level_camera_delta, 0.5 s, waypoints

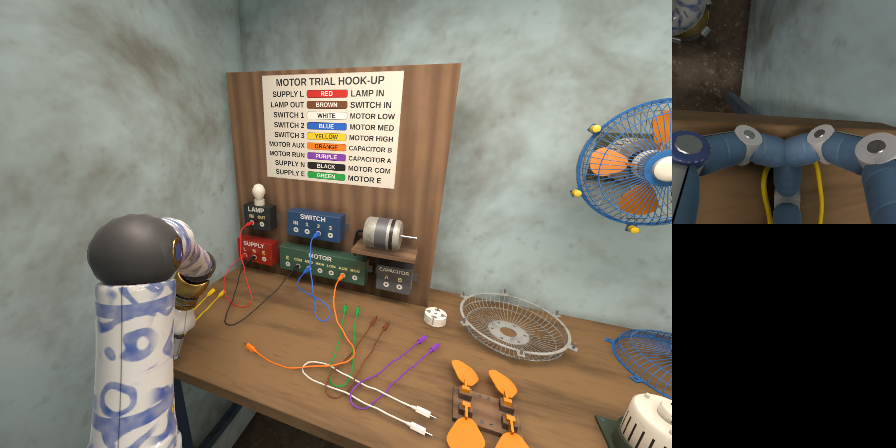R -415 545 577, -43 89 -14, -72 -24 65, 0, tips 0 -5 132, 4 4 133, -6 6 133. Base. Camera 547, 1 33 94, 100 -2 0

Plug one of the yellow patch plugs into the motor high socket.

R587504464498475500508t500513490i482489482m518487484 B500500500
